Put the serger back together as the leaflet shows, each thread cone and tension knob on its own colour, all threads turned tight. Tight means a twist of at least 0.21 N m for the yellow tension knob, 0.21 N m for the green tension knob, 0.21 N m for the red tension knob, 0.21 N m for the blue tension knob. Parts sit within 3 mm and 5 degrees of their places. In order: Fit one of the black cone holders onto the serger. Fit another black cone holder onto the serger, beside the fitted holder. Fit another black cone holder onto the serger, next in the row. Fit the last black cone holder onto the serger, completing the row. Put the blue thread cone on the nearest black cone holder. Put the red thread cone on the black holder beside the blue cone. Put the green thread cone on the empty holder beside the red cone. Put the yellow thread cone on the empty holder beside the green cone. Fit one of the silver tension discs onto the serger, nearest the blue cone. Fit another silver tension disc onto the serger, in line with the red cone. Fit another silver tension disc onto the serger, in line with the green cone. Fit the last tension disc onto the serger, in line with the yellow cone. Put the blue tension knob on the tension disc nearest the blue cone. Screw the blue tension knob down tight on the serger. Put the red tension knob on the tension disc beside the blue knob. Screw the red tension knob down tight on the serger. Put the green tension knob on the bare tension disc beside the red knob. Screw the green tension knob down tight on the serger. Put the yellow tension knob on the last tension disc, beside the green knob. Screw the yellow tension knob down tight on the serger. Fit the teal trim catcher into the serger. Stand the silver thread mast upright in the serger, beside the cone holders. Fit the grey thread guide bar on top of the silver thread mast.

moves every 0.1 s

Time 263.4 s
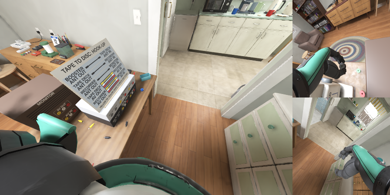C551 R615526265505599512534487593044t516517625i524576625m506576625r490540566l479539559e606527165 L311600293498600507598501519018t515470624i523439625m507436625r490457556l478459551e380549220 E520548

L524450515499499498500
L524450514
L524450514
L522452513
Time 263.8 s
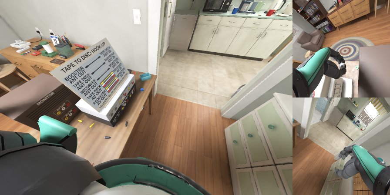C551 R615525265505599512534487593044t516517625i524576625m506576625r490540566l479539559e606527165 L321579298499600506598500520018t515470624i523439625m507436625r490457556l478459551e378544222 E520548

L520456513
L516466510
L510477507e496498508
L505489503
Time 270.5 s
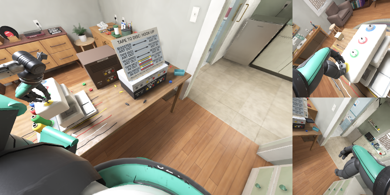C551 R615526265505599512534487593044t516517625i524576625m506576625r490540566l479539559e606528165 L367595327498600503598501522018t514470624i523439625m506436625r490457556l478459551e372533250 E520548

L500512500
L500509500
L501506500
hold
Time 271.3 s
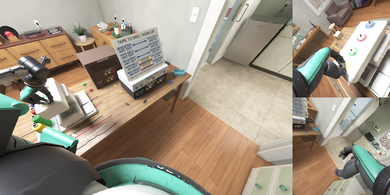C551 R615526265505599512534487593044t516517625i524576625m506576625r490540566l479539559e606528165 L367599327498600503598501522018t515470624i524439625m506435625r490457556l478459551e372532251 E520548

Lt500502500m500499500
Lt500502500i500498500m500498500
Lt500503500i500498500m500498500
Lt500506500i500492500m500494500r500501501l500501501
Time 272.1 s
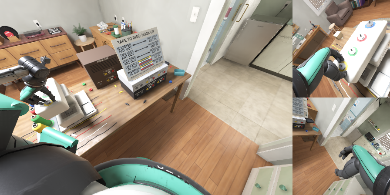C551 R615526265505599512534487593044t516517625i524576625m506576625r490540566l479539559e606528165 L367599327498600503598501522038t515480624i524429625m506426625r490459561l478460555e372532251 E520548

L500495500t500499500r500502503l501501504
L500489500t500497500r500501503
L500483500m500502500
L500479500e500503496
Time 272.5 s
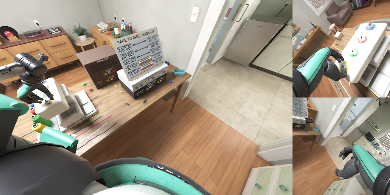C551 R615526265505599512534487593044t516517625i524576625m506576625r490540566l479539559e606528165 L367595327498600503598501522036t515479624i524428625m506427625r490461564l479461559e372532250 E520548

L500481500r500499501
L500486500r500499501
L500492500r500499501
Lr500500501
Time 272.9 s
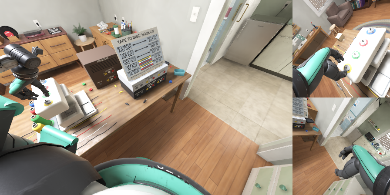C551 R615525265505599512534487593044t516517625i524576625m506576625r490540566l479539559e606528165 L367589327498600503598501522035t515478624i524428625m506428625r490460565l479461559e372533249 E520548

hold
hold
L505498501t500506500i500494500m500494500
L512496502500501500500
L524496506500502500500
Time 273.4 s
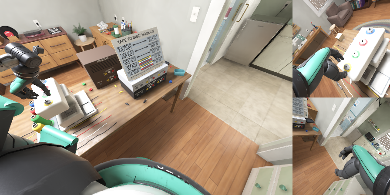C551 R615525265505599513534487593044t516517625i524576625m506576625r490540566l479539559e606528165 L369588327498600503598501521043t515482624i524424625m506424625r490460566l479461559e372533250 E520548

L536498508500503500500
L546501511499503500500
L550504512499503500500
L552506513499504500500
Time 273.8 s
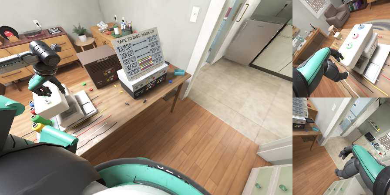C551 R615525265505599512534487593044t516517625i524576625m506576625r490540566l479539559e606528165 L387588331498600502598502517047t515484624i524422625m506422625r490460566l479461559e373533260 E520548

L552506512500504499500
L552505512500504499500
L549504511499503499500
L534503508499502500500
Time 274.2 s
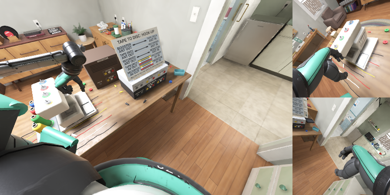C551 R615525265505599512534487593044t516517625i524576625m506576625r490540566l479539559e606528165 L406590336498600502599501512047t515484624i524422625m506422625r490460566l479461559e378533277 E520548

L519502505
L511502502500501499500
L510502501
L509500502
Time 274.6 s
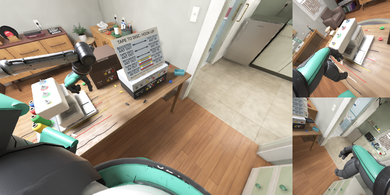C551 R615525265505599512534487593044t516517625i524576625m506576625r490540566l479539559e606528165 L414592337499600502599501511047t515484624i524422625m506422625r490460566l479461559e380533283 E520548

L508499503500501500500e503497508
Re498497498 L509500503e504494508
Re498498498 L510500502e505494508
L510501502500501500500e504497509
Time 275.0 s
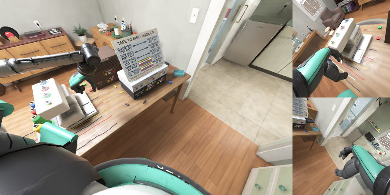C551 R615527265505599512534487593044t516517625i524576625m506576625r490540566l479539559e606528165 L419593339499600502600501510047t515484624i524422625m506422625r490460566l479461559e382533287 E520548

L509501502e504498508
L517501505500501500500e509495516
L534503509500502500500e519490529
L548504511500503500500e530489538
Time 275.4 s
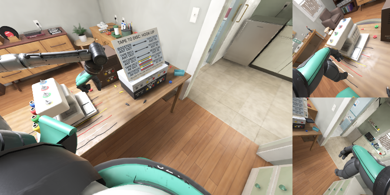C551 R615526265505599513534487593044t516517625i524576625m506576625r490540566l479539559e606528165 L427593341499600502600501508047t515484624i524422625m506422625r490460566l479461559e387530294 E520548

L553505512499504500500e536490539
L554505512499504499500e539493536
L553505512500504499500e542495533
L552505511500504499500e543496529
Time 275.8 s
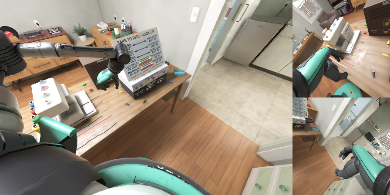C551 R615526265505599513534487593044t516517625i524576625m506576625r490540566l479539559e606527165 L447595345499600501600501503047t515484624i524422625m506422625r490460566l479461559e404527309 E520548

L552505511500504499500e547491526
L552505511500504499500e549491522
L552504512500503499500e550493518
L551505511499503499500e551494514
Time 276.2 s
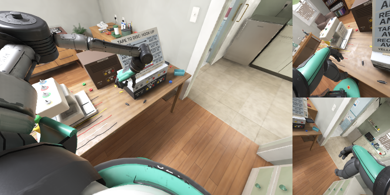C551 R615526265505599512534487593044t516517625i524576625m506576625r490540566l479539559e606527165 L471598351499600500600501497047t515484624i524422625m506422625r490460566l479461559e425523319 E520548

L548505511499504499500e548499510
L541503509500503499500e539503506
L530502506500502499500e528504503
L518502504e517502501
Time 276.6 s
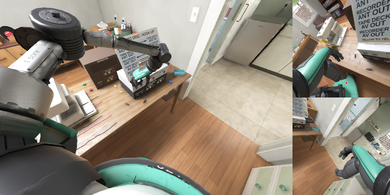C551 R615526265505599512534487593044t516517625i524576625m506576625r490540566l479539559e606528165 L489599354499600499600501493047t515484624i524422625m506422625r490460566l479461559e442524322 E520548

L508501502501501499500
hold
hold
L499499500
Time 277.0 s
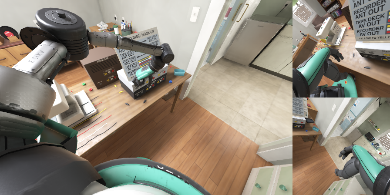C551 R615526265505599512534487593044t516517625i524576625m506576625r490540566l479539559e606527165 L491600355500600500600500493047t515484624i524422625m506422625r490460566l479461559e444524322 E520548

hold
hold
B502498501
B505495502
B510492504
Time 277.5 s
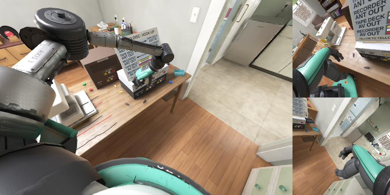C551 R615525265505599513534486593044t516517625i524576625m506576625r490540566l479539559e607528165 L491599355501600500600499493047t515484624i524422625m506422625r490460566l479461559e445524323 E520548

B515489506
B519485507
B523482508
B527479510
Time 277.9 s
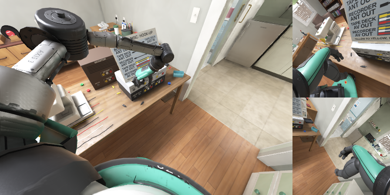C551 R615525265505599513534487593044t516517625i524576625m506576625r490540566l479539559e606527165 L491600355500600500600500493047t515484624i524422625m506422625r490460566l479461559e444524322 E520548

B530477512
B533474513
B537472514
B540469515
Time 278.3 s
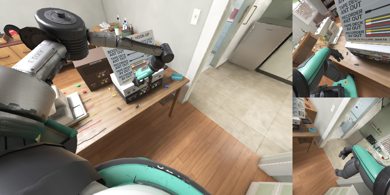C551 R615525265505599513534486593044t516517625i524576625m506576625r490540566l479539559e606528166 L491599355500600500600500493047t515484624i524422625m506422625r490460566l479461559e444524323 E520548

B542468515
B544466516
B545466517
B546465518
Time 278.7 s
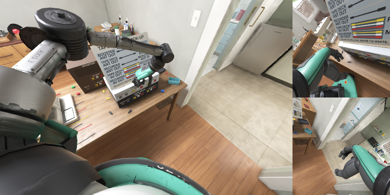C551 R615526265505599513534487593044t516517625i524576625m506576625r490540566l479539559e606527165 L491600355500600500600500493047t515484624i524422625m506422625r490460566l479461559e444524322 E520548

B546465517
B547464517
B546464517
B545465517
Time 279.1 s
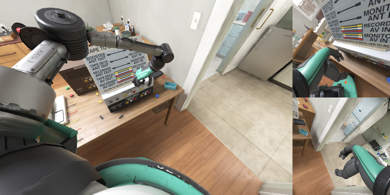C551 R615525265505599513534487593044t516517625i524576625m506576625r490540566l479539559e609528167 L491599355500600500600500493047t515484624i524422625m506422625r490460566l479461559e446524324 E520548

B544467517
B543468516
B540469515
B537471514
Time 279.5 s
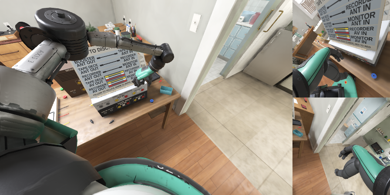C551 R615526265505599512534487593044t516517625i524576625m506576625r490540566l479539559e606527165 L491600355500600500600500493047t515484624i524422625m506422625r490460566l479461559e444524322 E520548

B534473513
B531476512
B528479511
B524481509
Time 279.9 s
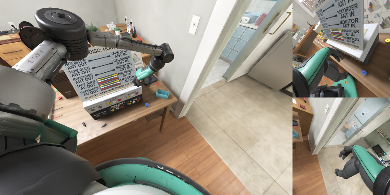C551 R615526265504599512534487593044t516517625i524576625m506576625r490540566l479539559e605527165 L491600355500600500600500493047t515484624i524422625m506422625r490460566l479461559e443524322 E520548

B520484507
B516488506
B511492504
B506495502
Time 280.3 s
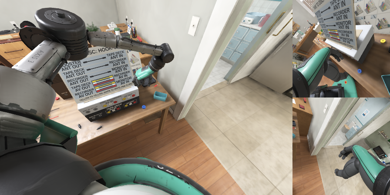C551 R615526265504599512534487593044t516517625i524576625m506576625r490540566l479539559e605527165 L491600355500600500600500493047t515484624i524422625m506422625r490460566l479461559e443524322 E520548

hold
hold
hold
hold
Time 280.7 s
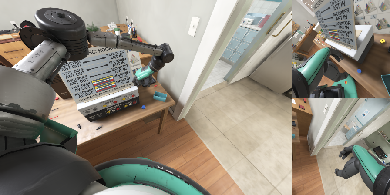C551 R615525265505599513534487593044t516517625i524576625m506576625r490540566l479539559e606527165 L491599355500600500600500493047t515484624i524422625m506422625r490460566l479461559e444524322 E520548

hold
hold
hold
hold
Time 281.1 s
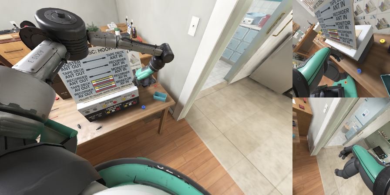C551 R615526265505599512534487593044t516517625i524576625m506576625r490540566l479539559e606527165 L491600355500600500600500493047t515484624i524422625m506422625r490460566l479461559e444524322 E520548

L498505499
L497511500
L496517500
L495520500500499500500
